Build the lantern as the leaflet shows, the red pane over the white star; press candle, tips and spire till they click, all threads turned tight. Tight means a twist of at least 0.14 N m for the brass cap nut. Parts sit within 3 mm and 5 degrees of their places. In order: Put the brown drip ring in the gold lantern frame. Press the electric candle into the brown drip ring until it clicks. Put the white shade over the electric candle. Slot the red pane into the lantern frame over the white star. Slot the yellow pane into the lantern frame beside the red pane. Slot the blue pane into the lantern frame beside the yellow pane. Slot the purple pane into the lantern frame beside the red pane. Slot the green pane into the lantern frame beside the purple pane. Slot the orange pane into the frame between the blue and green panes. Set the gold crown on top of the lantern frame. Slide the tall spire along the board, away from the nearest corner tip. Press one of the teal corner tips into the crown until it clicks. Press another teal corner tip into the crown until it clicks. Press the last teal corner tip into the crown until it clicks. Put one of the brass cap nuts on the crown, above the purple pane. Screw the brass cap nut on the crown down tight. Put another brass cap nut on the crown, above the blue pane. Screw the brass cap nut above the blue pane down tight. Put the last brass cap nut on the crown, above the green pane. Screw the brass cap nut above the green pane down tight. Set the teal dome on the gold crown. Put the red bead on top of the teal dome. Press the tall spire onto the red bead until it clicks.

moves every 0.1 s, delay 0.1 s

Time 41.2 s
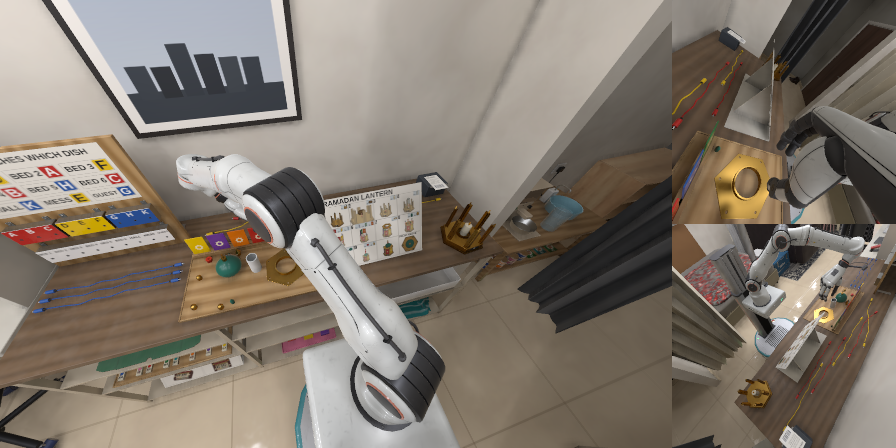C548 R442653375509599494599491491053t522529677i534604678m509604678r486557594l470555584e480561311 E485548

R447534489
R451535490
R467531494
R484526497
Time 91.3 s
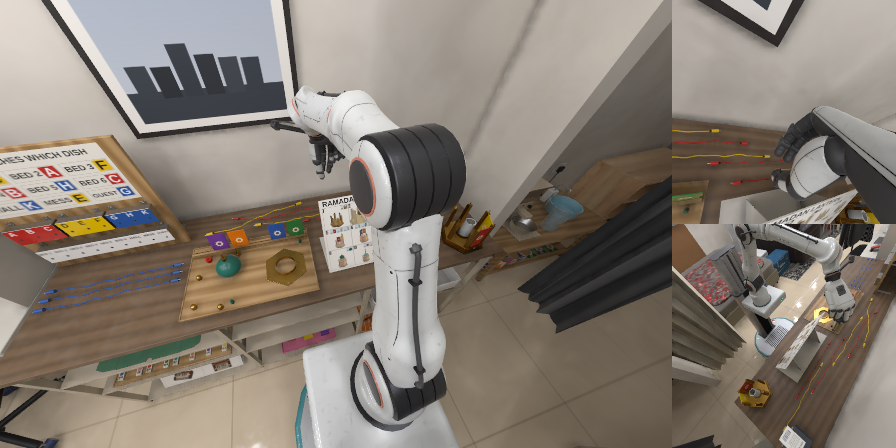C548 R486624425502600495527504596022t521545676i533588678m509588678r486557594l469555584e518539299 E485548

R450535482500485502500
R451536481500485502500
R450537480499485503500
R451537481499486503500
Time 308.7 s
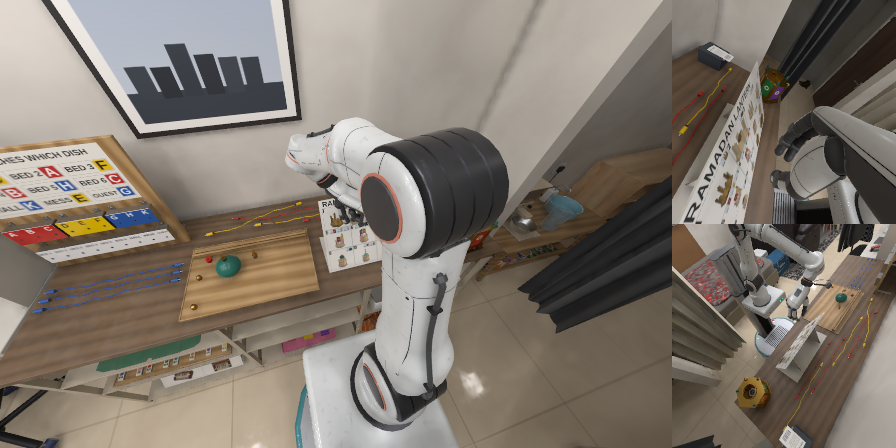C548 R512639379502600501600498499026t521543677i534590678m509590677r486557594l469556584e519535288 E485548

R437501490500487502500
R437501490500487502500
R436501489499487502500
R437501490499487502500
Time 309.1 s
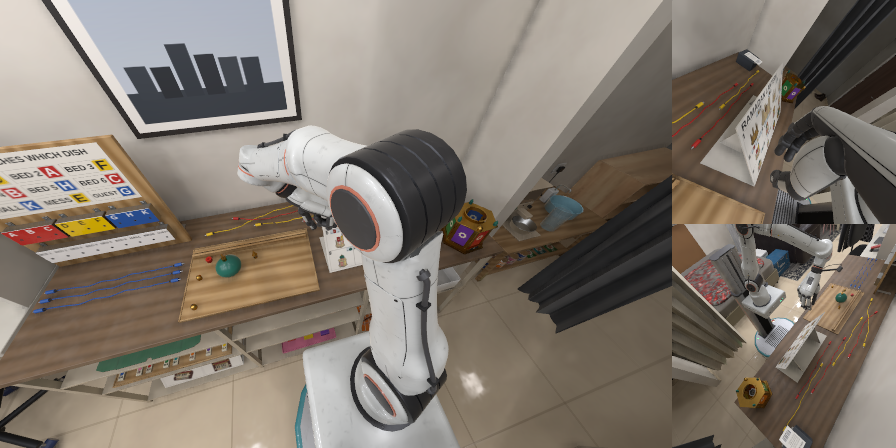C548 R484639374502600501598498519026t521543677i534590678m509590677r486557594l469556584e512536289 E485548

R437502490500487502500
R435502490500487502500
R437501490499487502500
R436501490499487502500
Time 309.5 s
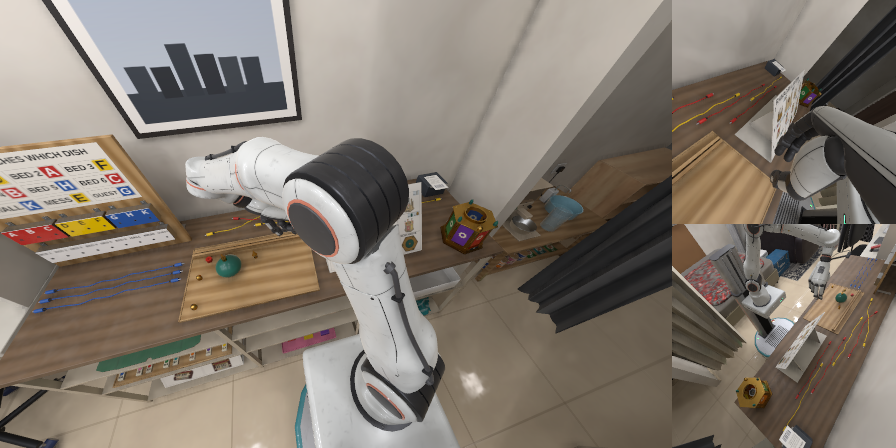C548 R456640370502600501593498537026t521543677i534590678m509590677r486557594l469556584e501540291 E485548

R437503490500487502500
R436506490500487502500
R437510490500486502500
R439515491500486502500
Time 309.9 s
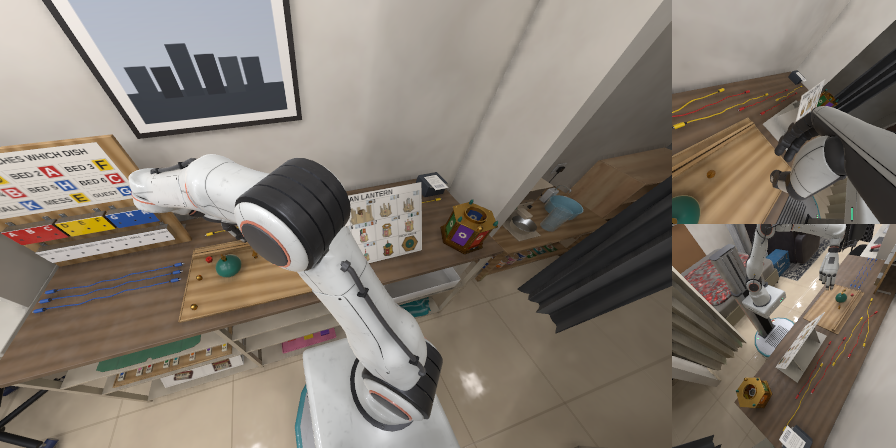C548 R428642365502600500584498555026t521543677i534590678m509590677r486557594l469556584e487547293 E485548

R440522491500486502500
R443529492500486502500
R447534493500486502500
R450538493500486503500
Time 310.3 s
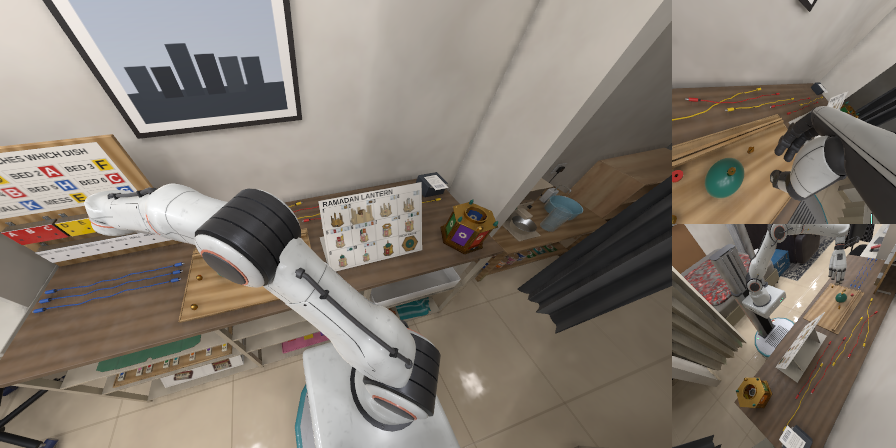C548 R402651361503600500571498571026t521543677i534590678m509590677r486557594l469556584e472559293 E485548

R452542494500487503500
R454544494500487502500
R456545495500487502500
R459544495500488503500
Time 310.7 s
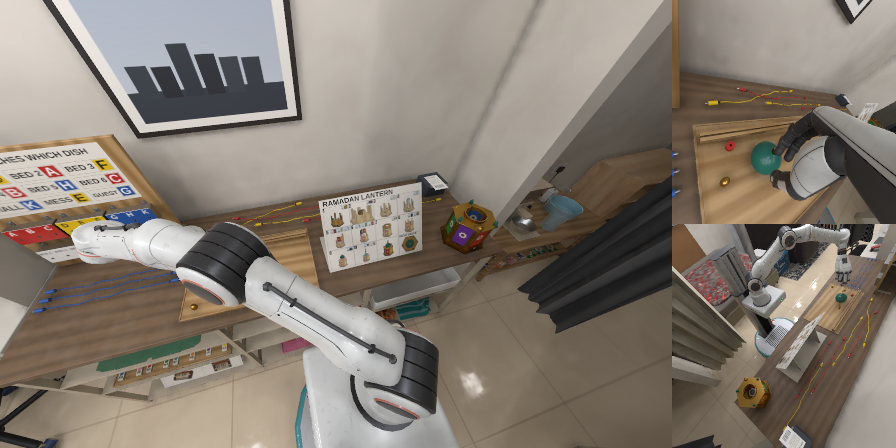C548 R381669358503600500555498583026t521543677i534590678m509590677r486557594l469556584e458576294 E485548

R470539497501491503500
R485531499501495502500
R495518500
R499506501
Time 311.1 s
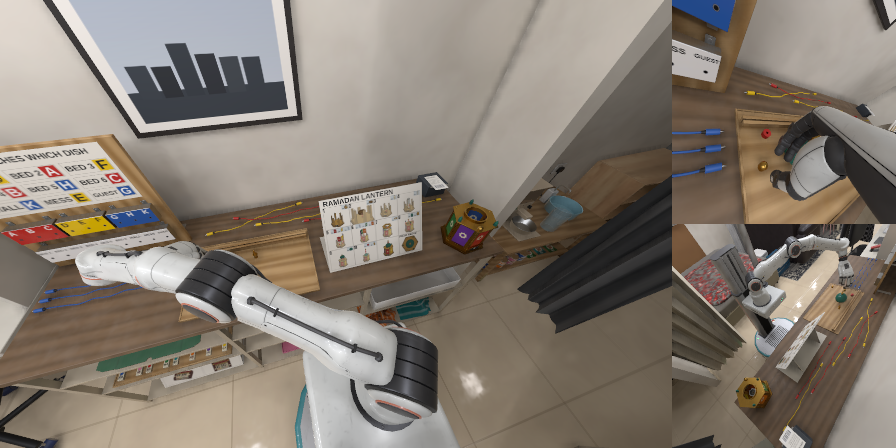C548 R368686356502600500544499590026t521543677i534590678m509590677r486557594l469556584e451591293 E485548

hold
hold
R501499500500500501500
hold
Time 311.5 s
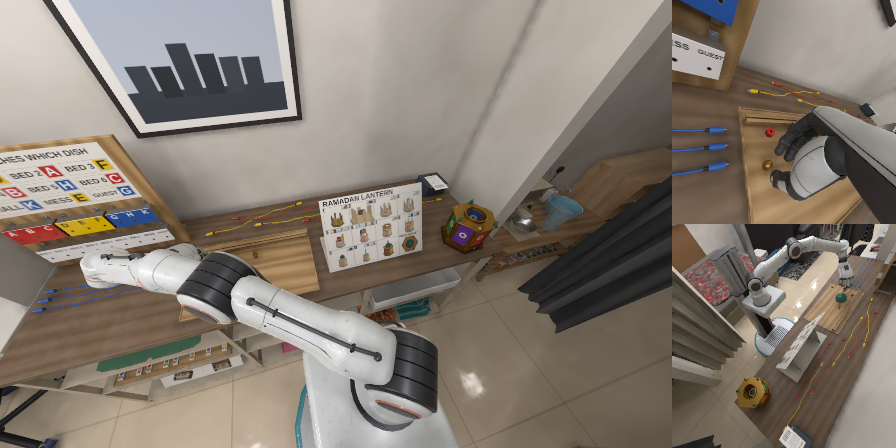C548 R367688357501600501544499590026t521543677i534590678m509590677r486557594l469556584e450592294 E485548

R500502501
R497511503
R496519505t500505500i500497500m500496500
R498521504500500501500i500496500
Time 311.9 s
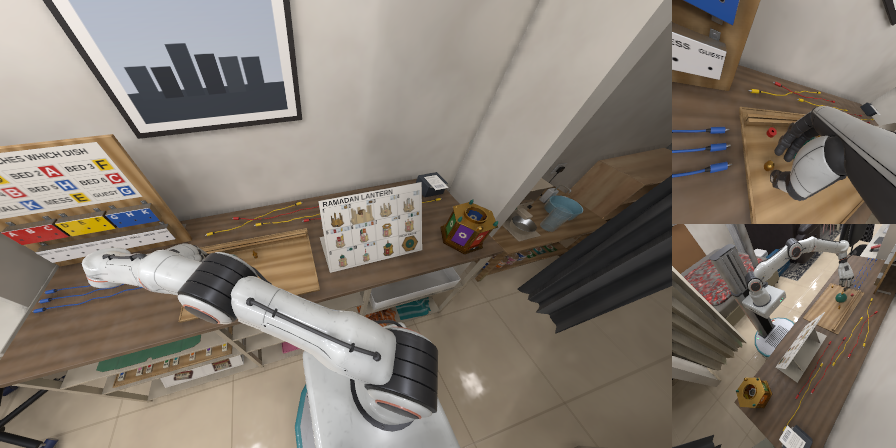C548 R366690358500600501544499590026t521543677i534590678m509590677r486557594l469556584e449594294 E485548

R500516502t500505500i500496500m500496500
R501507500t500504500i500496500m500496500
Rt500504500i500496500m500496500
Rt500504500i500496500m500496500
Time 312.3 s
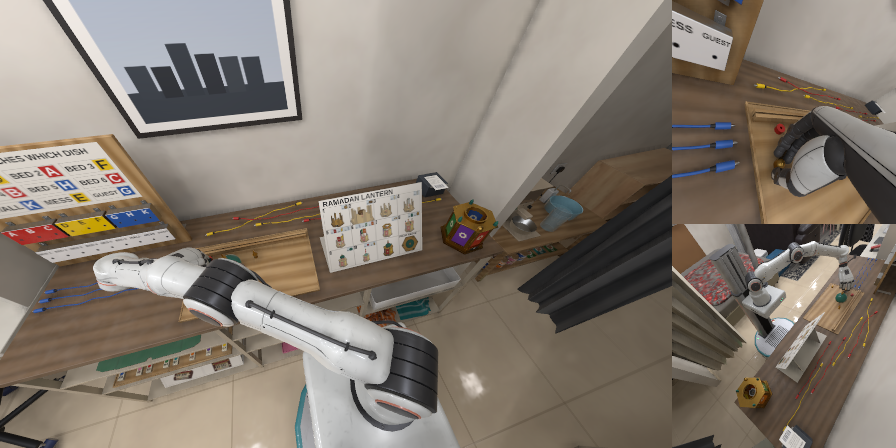C548 R365697359500600500544500590015t521549677i534586678m509585678r486557594l469556584e448599295 E485548

Rt500500499i500496500m500501500
Rt500504499i500499500m500499500
Rt501511497i499497499m500496498r500500497l501500498
Rt502517495i498495498m500493497r500500496l501501496
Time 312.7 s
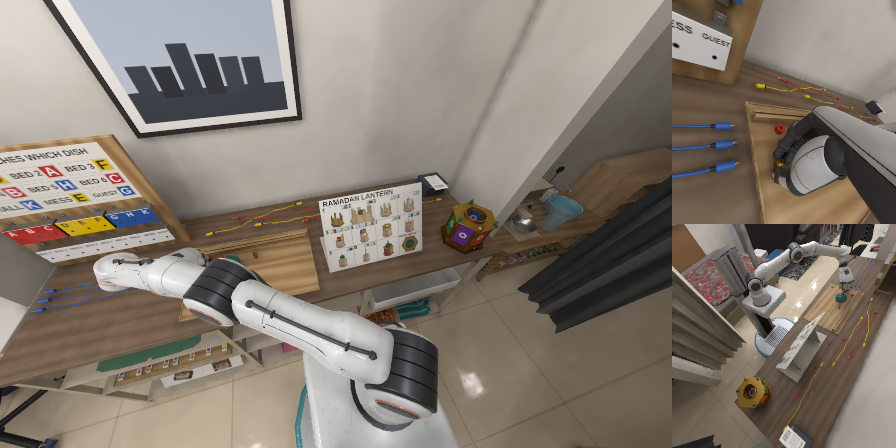C548 R365697359500600500544500590013t521549677i534582678m509584678r486557594l469556584e448599295 E485548

Rt502517494i498493497m500492496r500500496
Ri498492497r500500496l501501496
Rt501516495m499492497r500500496l501501497
R502499500r500501496l500501497
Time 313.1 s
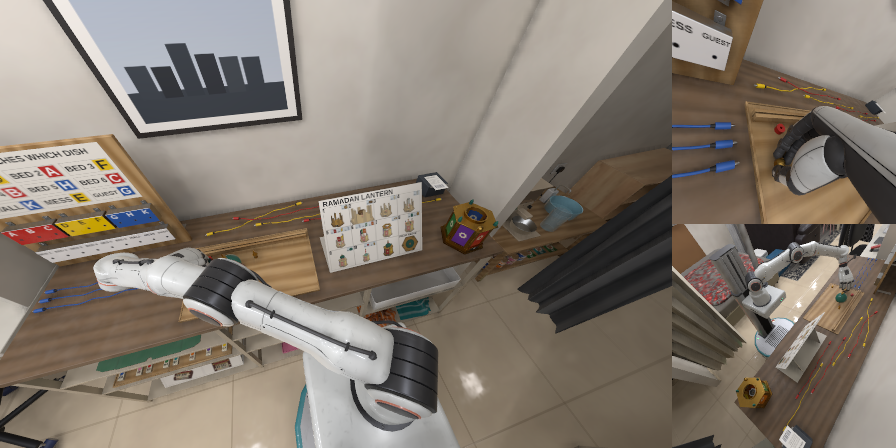C548 R365697359500600500544500590009t522552676i533583678m509583677r486557589l470557580e448599295 E485548

R503499500r500501496l500501497
Rr500501496l500501497
hold
Rr499501497l500501497
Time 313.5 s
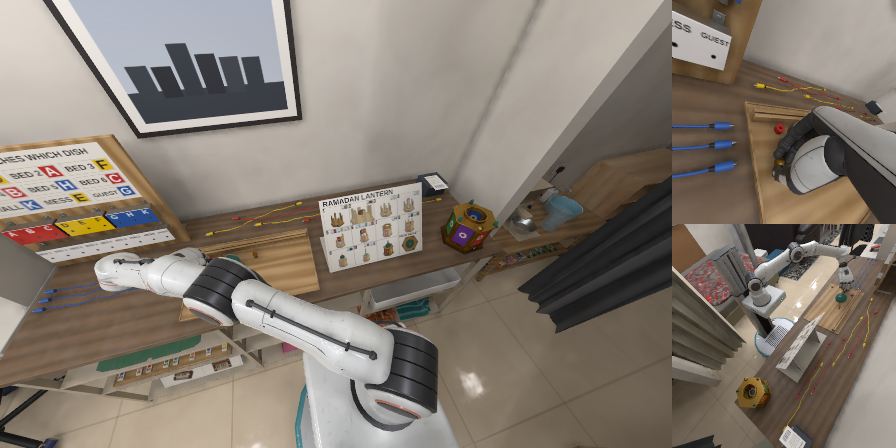C548 R365697359500600500544500590009t522552676i533583678m508583677r486558584l470558575e449598295 E485548

hold
R501494499t500516495r499502498
R501488499
R501484499
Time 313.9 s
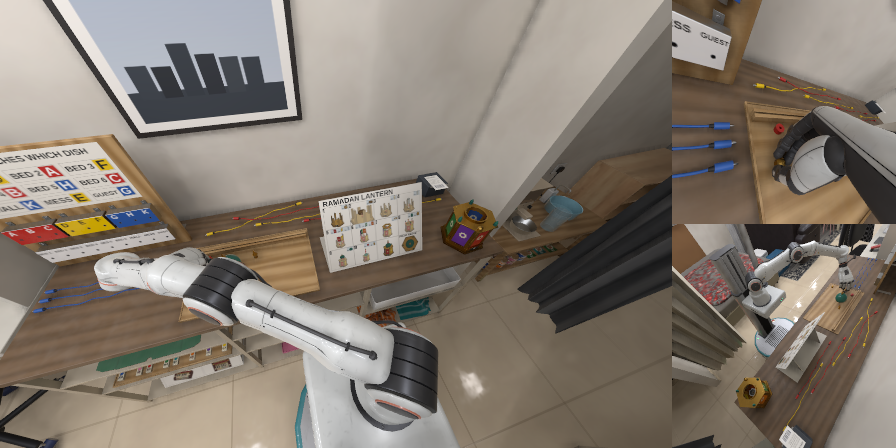C548 R366697359500600500544500590009t522552676i533583678m508583678r486559581l469559573e449598295 E485548

R501484500
R501489500
hold
hold
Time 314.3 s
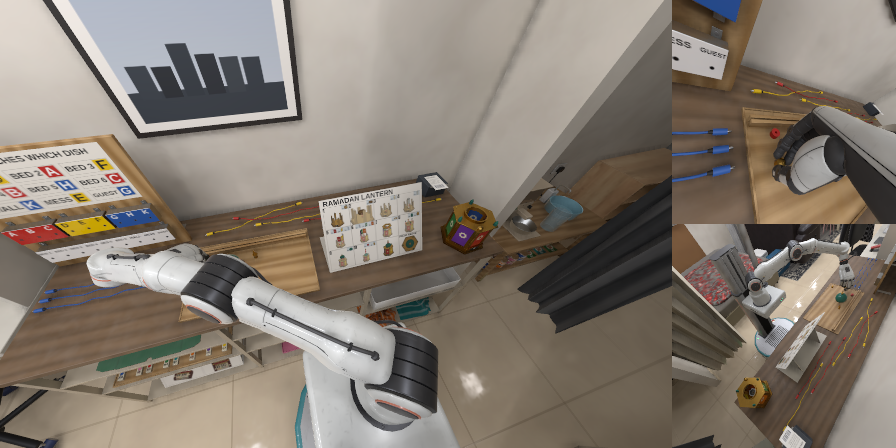C548 R365691359500600501544500590009t522553676i533583678m508583678r485560580l469559573e449595295 E485548

R508488504
R516475511500499500500
R523461518
R528454522500498500500
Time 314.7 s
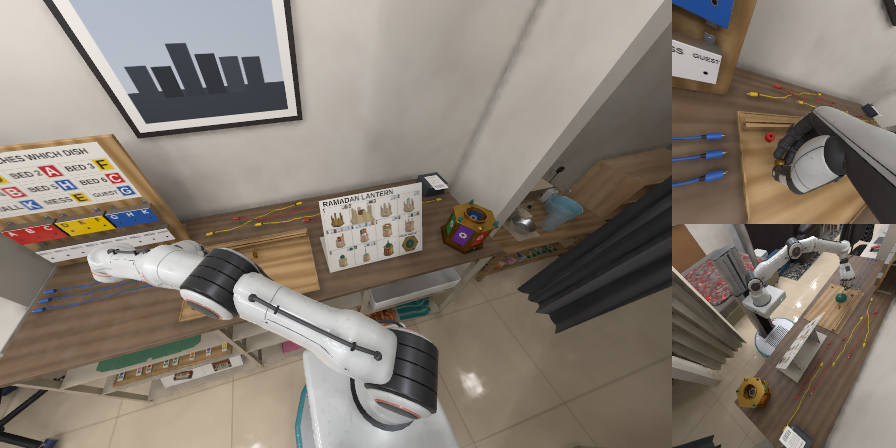C548 R369686361500600501543500590009t522553676i533583678m508583678r485560580l469559573e452589296 E485548

R531448524500497500500
R533449523500498499500
R536450524500498499500
R538453524500498499500
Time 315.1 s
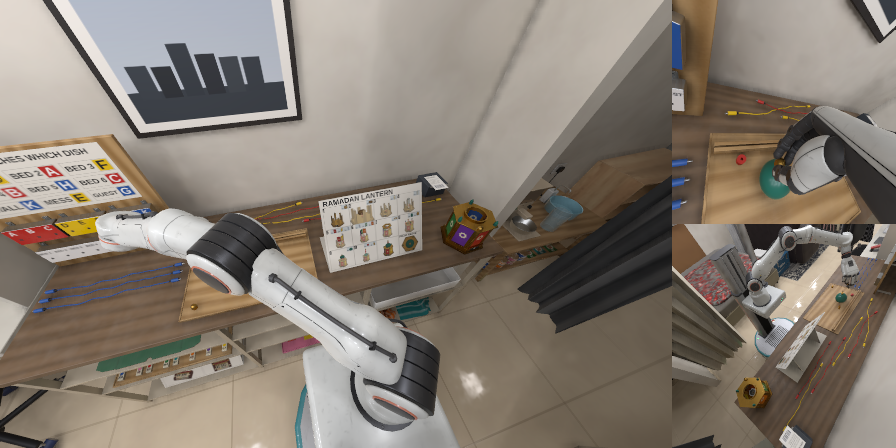C548 R381665372499600501540500592009t522553676i533583678m508583678r485560580l469559573e464570298 E485548

R541455524500498499500t499515495m500492496r500501499
R544456523500498500500
R546459522500498500500
R548461522501498499500
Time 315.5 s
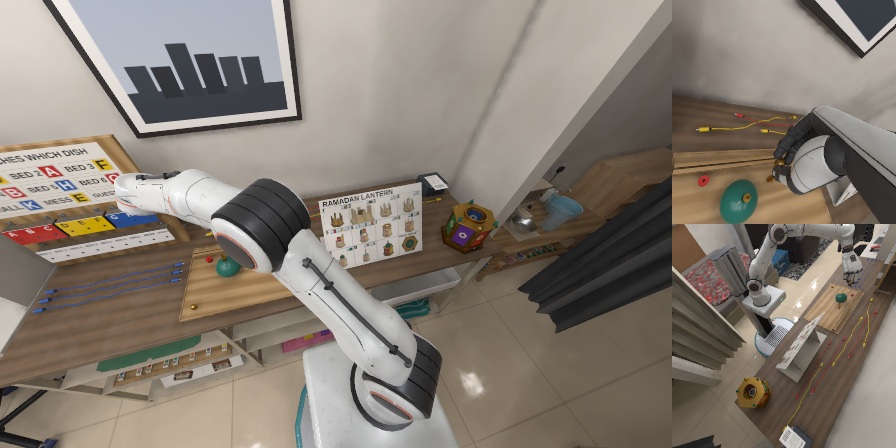C548 R399646382499600500536500593009t521553676i533582678m508583677r486561580l469559572e478555298 E485548

R551465521501498499500
R553468520500498499500
R555471519500498499500
R557473518500498500500
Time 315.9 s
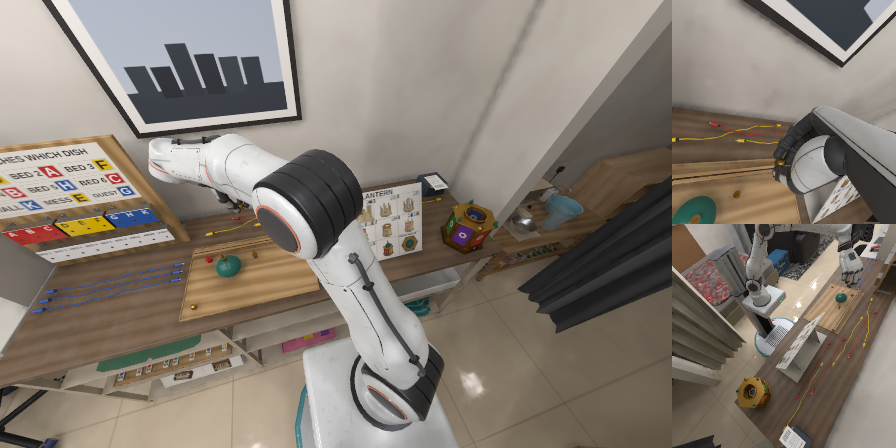C548 R420631391499600500533500594009t521553676i533582678m508583677r486561580l469559572e494544296 E485548

R559476517500497500500
R560479516
R562483515501498499500
R563486514501498499500
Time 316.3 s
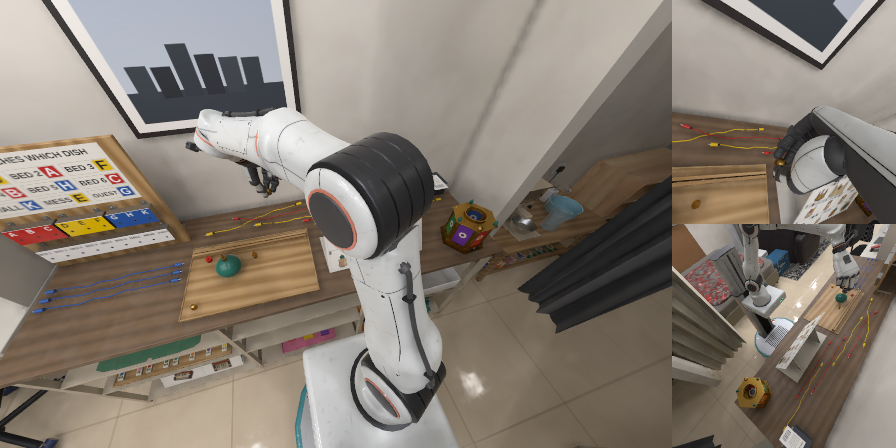C548 R445621399499600500529500596009t521553676i533582678m508583677r486561580l469559572e509537290 E485548

R563489512500498499500
R563490512500498500500
R562491512501498500500
R564491512
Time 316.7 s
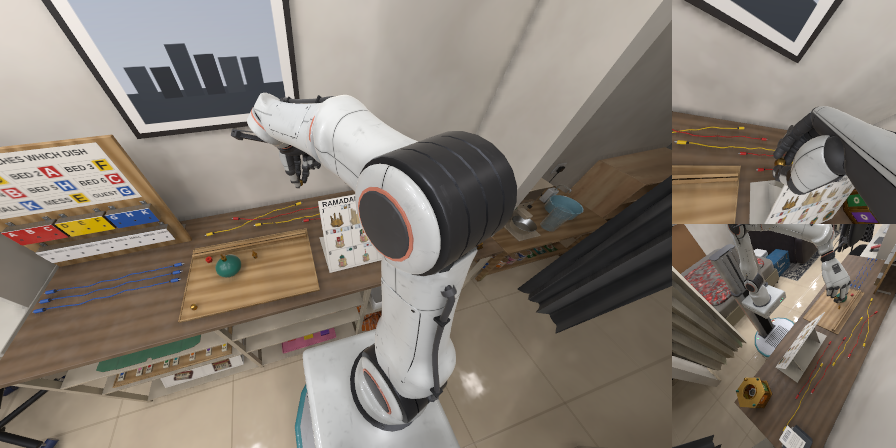C548 R472616405499600500525500597009t521553676i533582678m508583677r486561580l469559572e520534283 E485548

R564492511501499499500
R559492511501498499500
R537495507
R513498502
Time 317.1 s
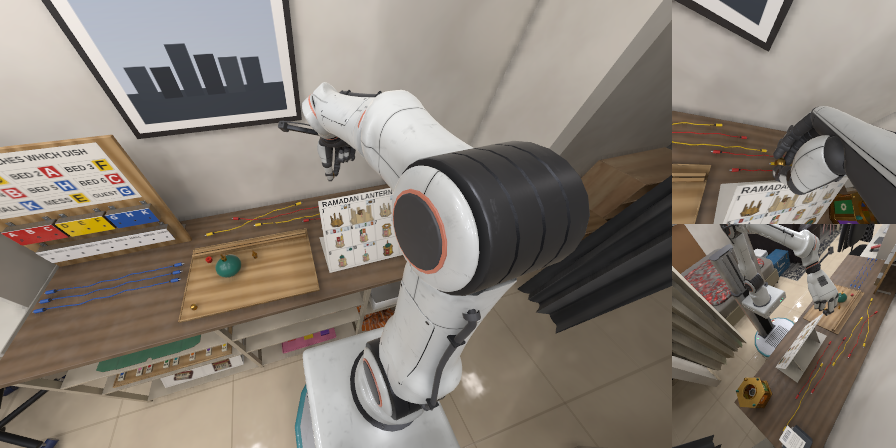C548 R501613411499600501522500598009t521553676i533582678m508583677r486561580l469559572e527533278 E485548

hold
hold
hold
R500499499
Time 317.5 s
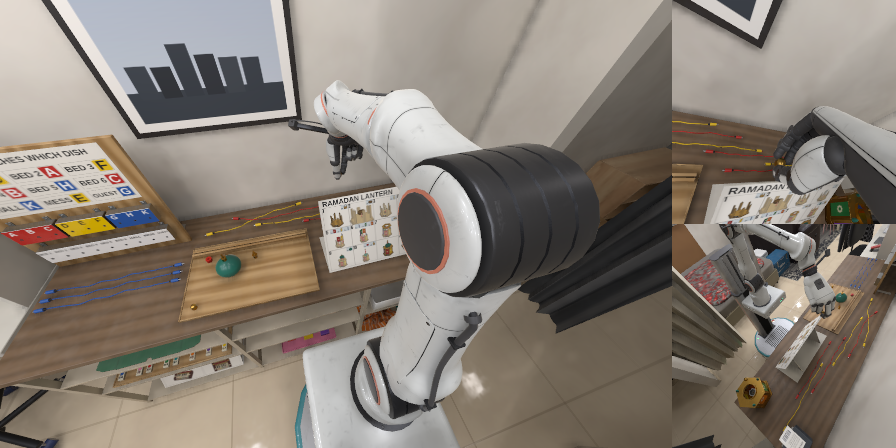C548 R502613411499600501522499598009t521553676i533582678m508583677r486561580l469559572e527533278 E485548

R500499499
R499499499
hold
hold
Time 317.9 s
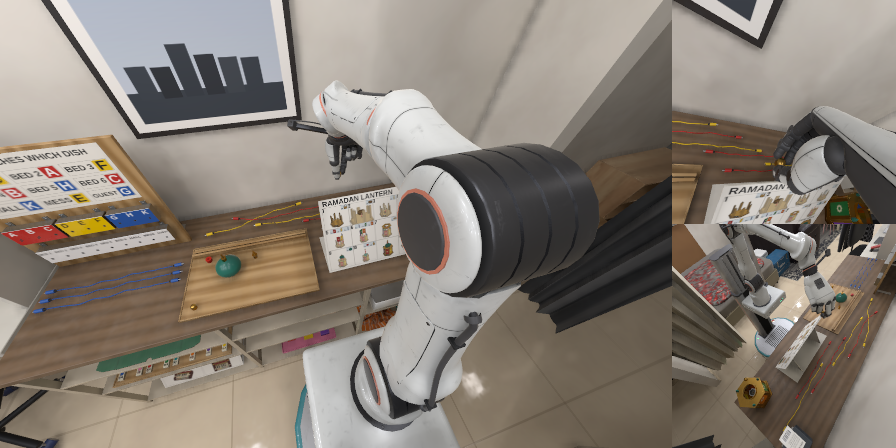C548 R502613411500600501522499598009t521553676i533582678m508583677r486561580l469559572e527533278 E485548

hold
R528498504500499500500
R555496509500498500500
R567496510500498501500
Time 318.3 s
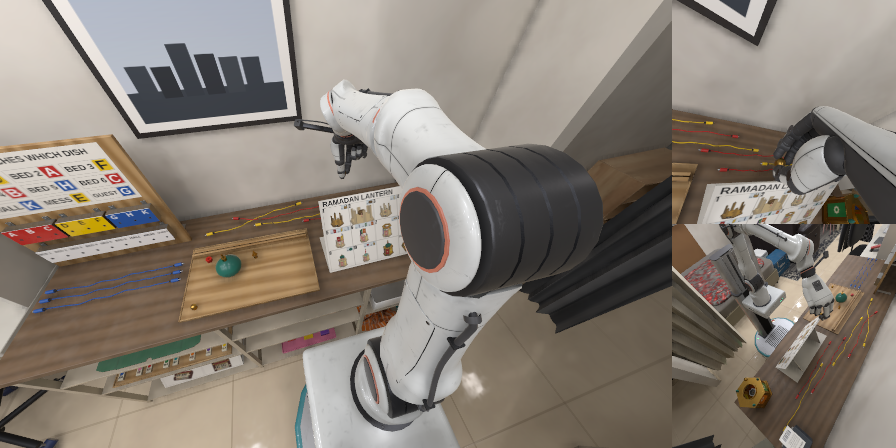C548 R510613412500600501521499598009t521553676i533582678m508583677r486561580l469559572e527533278 E485548

R565498509500498501500
R565501508501498500500
R565503507501498499500
R565505506501498499500
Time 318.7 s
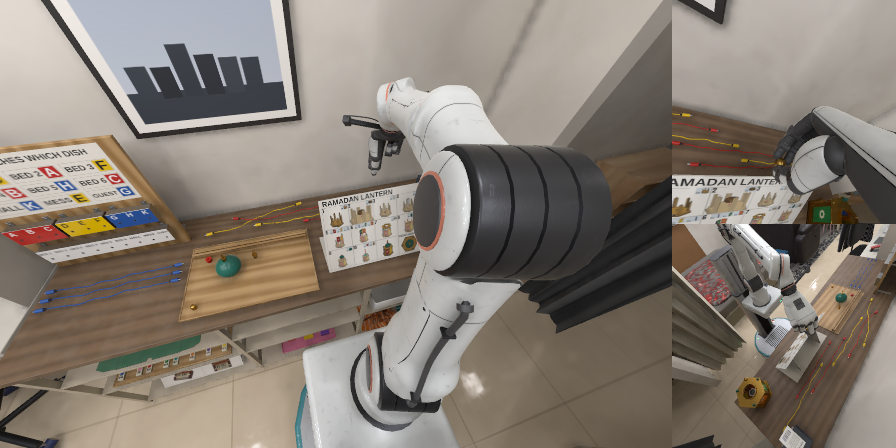C548 R537613416499600500517500599009t521553676i533582678m508583677r486561580l469559572e530533280 E485548

R565507505501498499500
R564510504501498499500
R563512503500498499500
R562514502500498499500
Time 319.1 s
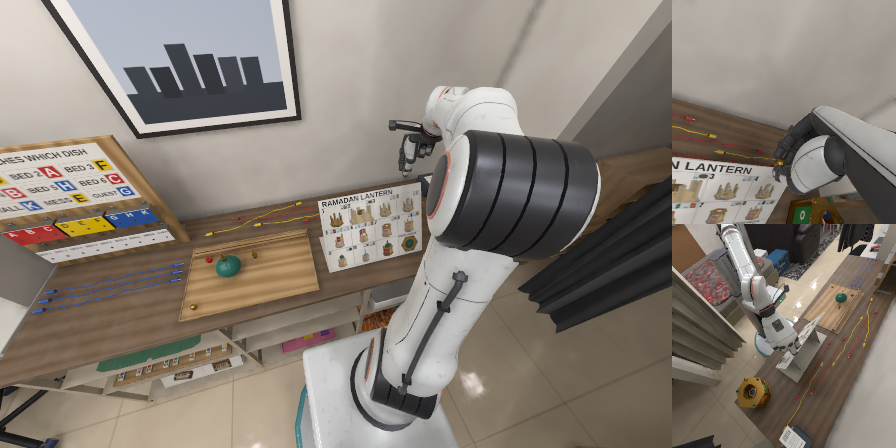C548 R566617418499600500513500599009t521553676i533582678m508583677r486561580l469559572e535534287 E485548

R562515502501498499500
R561517501501498499500
R561519499
R561522498501498499500
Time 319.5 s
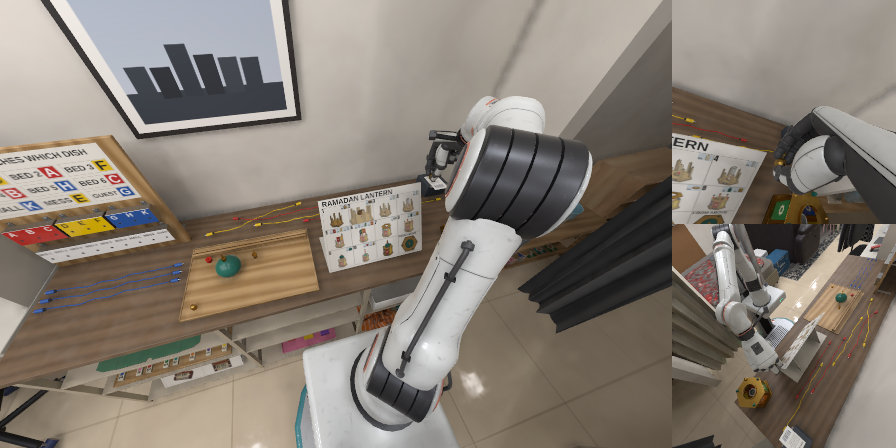C548 R593624419499600500510500600009t521553676i533582678m508583677r486561580l469559572e544538296 E485548

R560523498501498499500
R558524497501498500500
R559524497501498499500
R558524497501498499500
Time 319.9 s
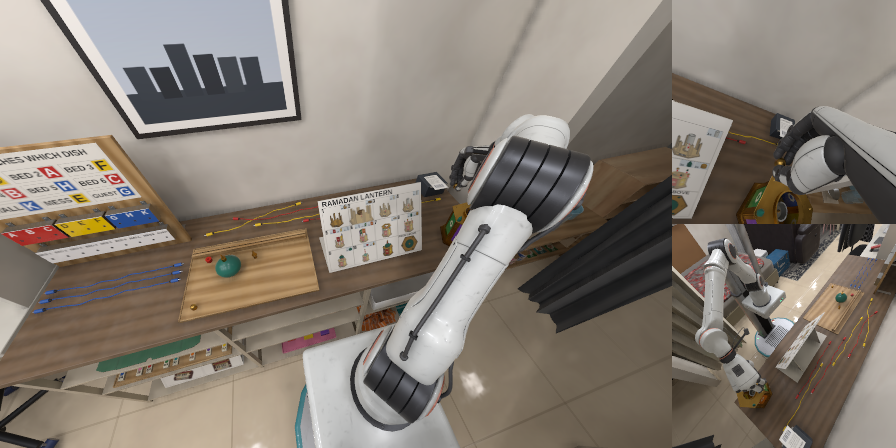C548 R619635418499600500506500600009t521553676i533582678m508583677r486561580l469559572e558546305 E485548

R557524497
R558525497501499499500
R556523498501498499500
R555523497501498499500
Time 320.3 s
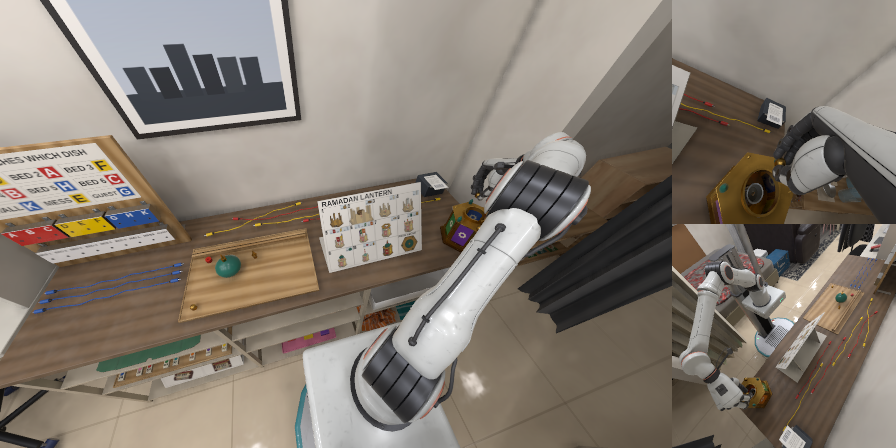C548 R648647417499600500502500600009t521553676i533582678m508583677r486561580l469559572e579564314 E485548

R549523497501498499500
R532523498
R514521499
R502512500
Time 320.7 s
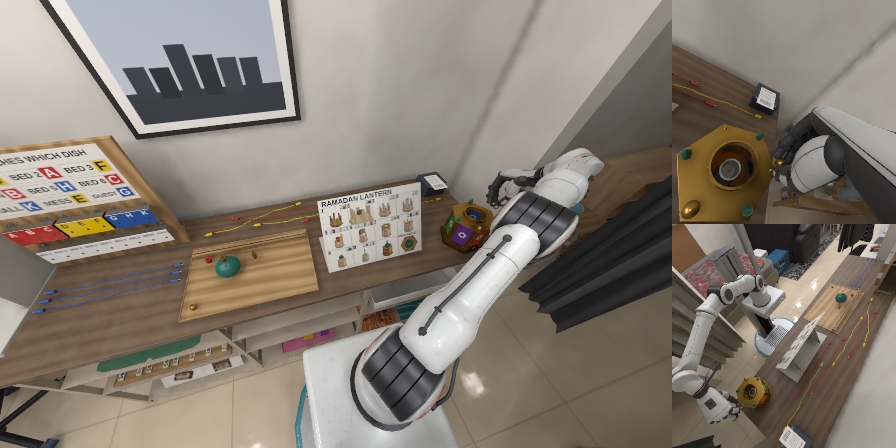C548 R662657416498600500500500600009t521553676i533582678m508583677r486561580l469559572e589578317 E485548

R499503500
Rt499514496i499492497
hold
hold
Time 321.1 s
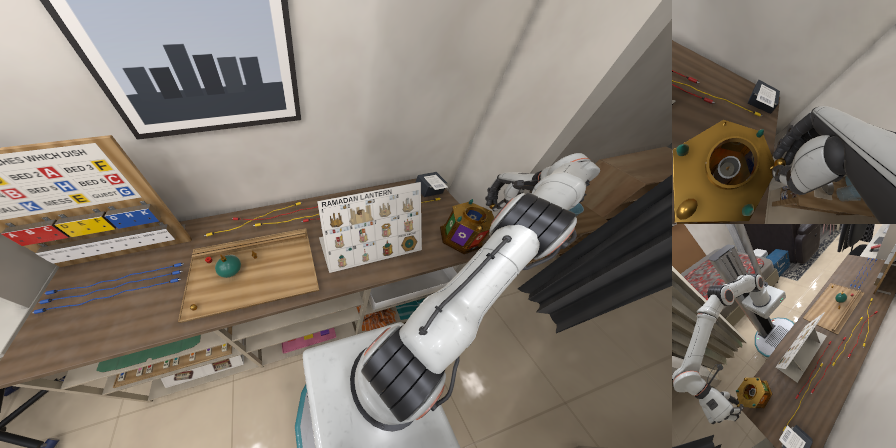C548 R663659417499600501501499600009t520552676i533582677m508583677r486561580l469559572e589580318 E485548

hold
hold
R498498500
hold
R498498499t501515495m500492497
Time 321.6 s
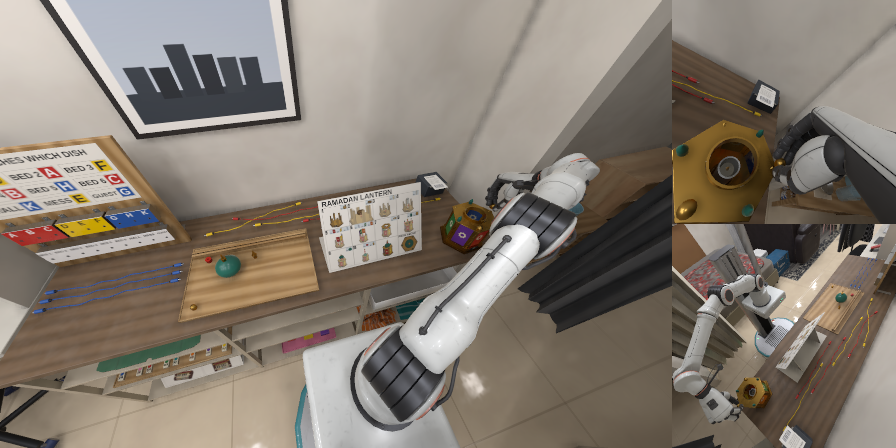C548 R663659417500600501501499600009t520552677i534581677m508583677r486561580l469559572e589579318 E485548

hold
hold
R499500498
R498501497
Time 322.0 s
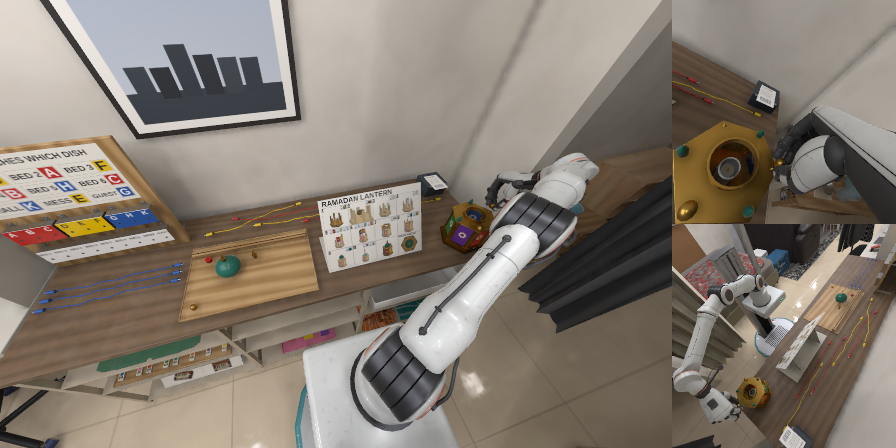C548 R663659417500600501501499600009t520552676i534581677m508583677r486561580l469559572e589579318 E485548

R498502496
R497503495
R497503495
R498504497
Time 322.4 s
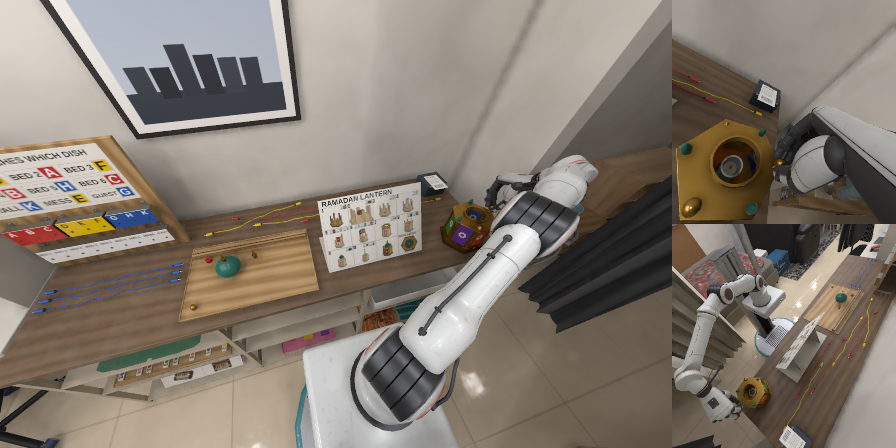C548 R662660416500600501501499600009t520552676i534581677m508583677r486561580l469559572e589578317 E485548

R499504499
R499505499
hold
hold
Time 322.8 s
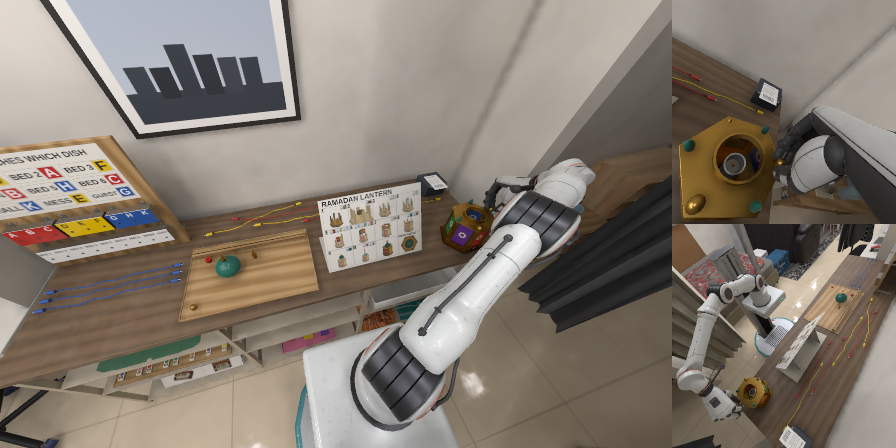C548 R662662415500600501501499600009t520552676i534581677m508583677r486561580l469559572e589578317 E485548

R499499499
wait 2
Rt501512497i499494498m500494498r500500501l500500501
Rt500498500i503501500m498502500r500499502l500499502
Rt500495500i504503500m497504500r500499503l501499503
Rt497496500i504500500m499504500r500499503l501499503
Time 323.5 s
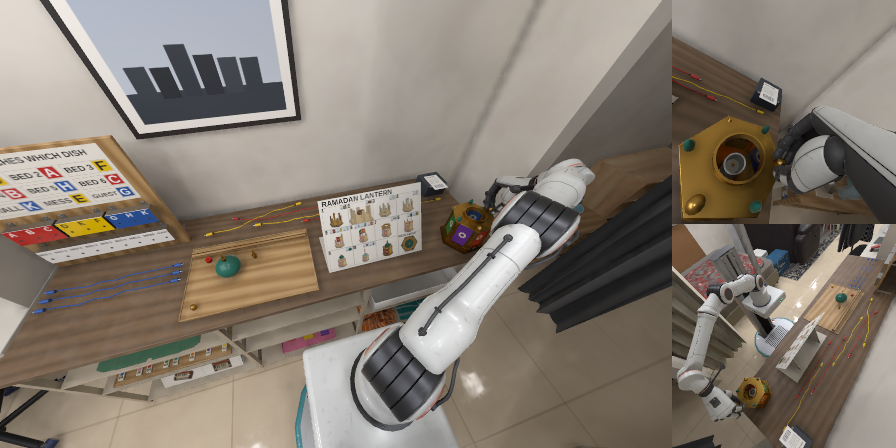C548 R662662415500600501501499600010t520552677i535582677m508584678r486560581l469559573e589578317 E485548

Rt494498500i504496500m504504500r500500503
Rt491501500i504493500m507504500l501500502
Rt492502500i502494500m507504500r500500502
Rt498507499i499494499m504499499l500500502
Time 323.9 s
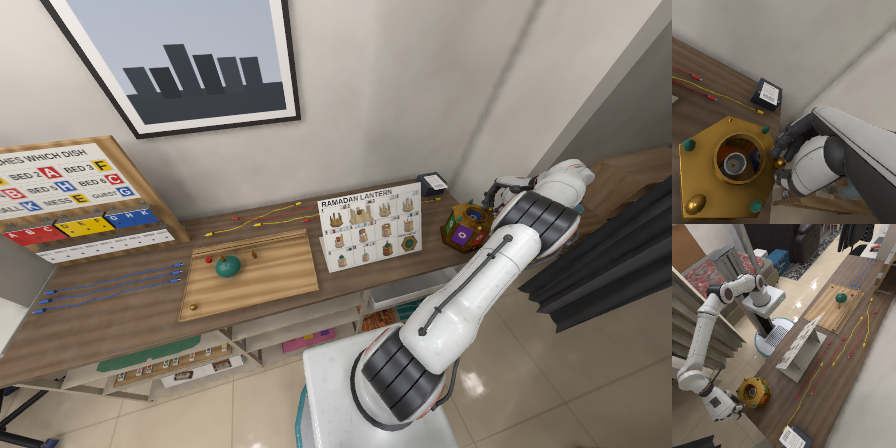C548 R662662415500600501501499600015t514548676i541579677m511590678r486560585l469558577e589578317 E485548

Rt504513498i495494499m501492498r500499502
Rt508518497i493493498m499487497
Rt510514497i495497499m498486496
Rt510513497i496498499m497487496l501500501
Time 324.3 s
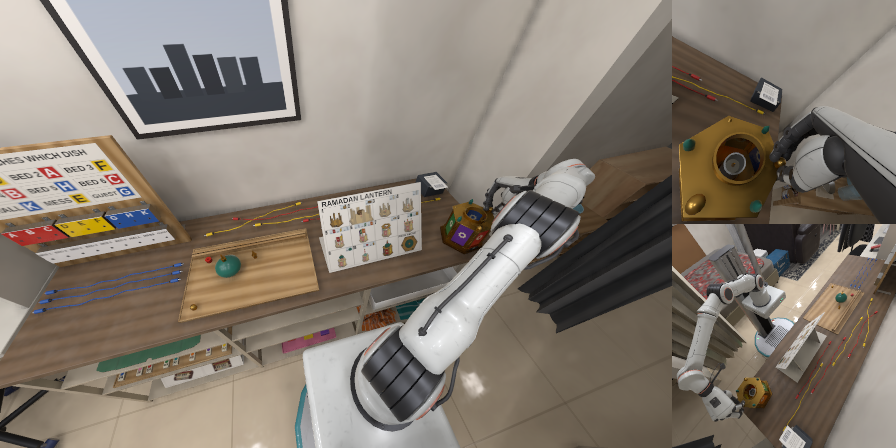C548 R662662415500600501501499600004t512555676i538573677m515589678r486559587l469558578e589578317 E485548

Rt511514496i497498498m495486495
Rt511515495i496498498m494486495r500500501
Rt512515494i495498497m495485495
Rt510516494i494497497m495485496
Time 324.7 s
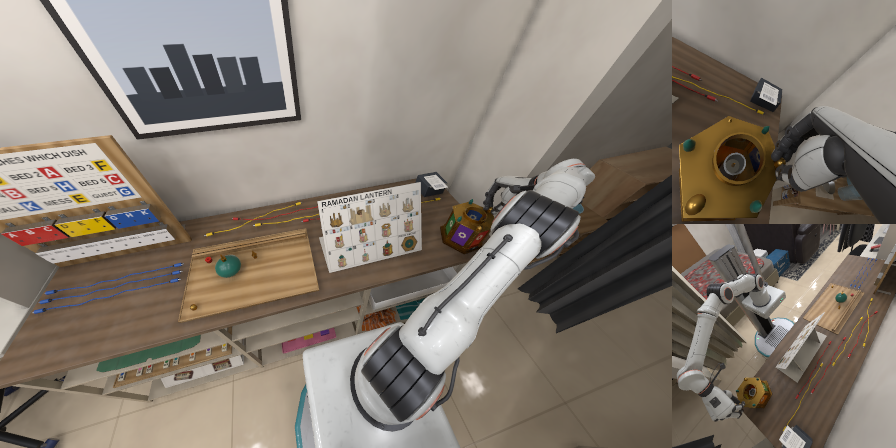C548 R662662415500600501501499600007t516554677i536578678m512587678r486559588l469558579e589578317 E485548

Rt509517494i494495496m496486496
Rt507518494i494493496m497486496
Rm499487496
Rt503501500i498500499m498497500
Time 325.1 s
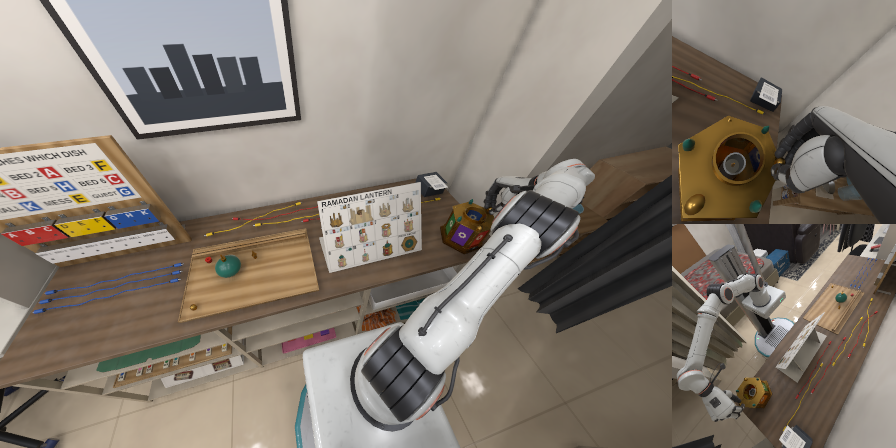C548 R662662415500600501501499600008t526554676i529586678m506580677r486559588l470558579e589578317 E485548

Rt502497500i501502499m496500500
Rt502496500i502503500m496502501
Rt498496500i504500500m498504500
Rt491496500i508496500m503508500
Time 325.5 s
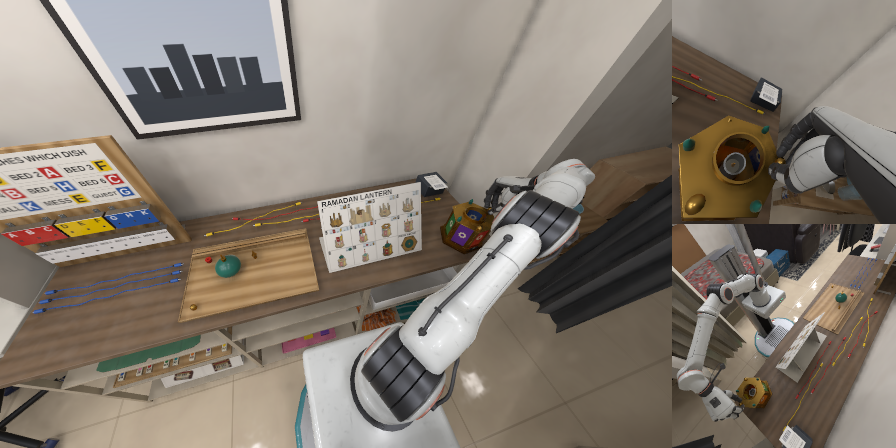C548 R662662415500600501501499600012t530551676i529590677m501578678r486559588l470558579e589578317 E485548

Rt484498500i510490500m509511500
Rt484501500i508487500m512510500
Rt490504499i503489499m509504499
Rt499511498i497492498m504496498
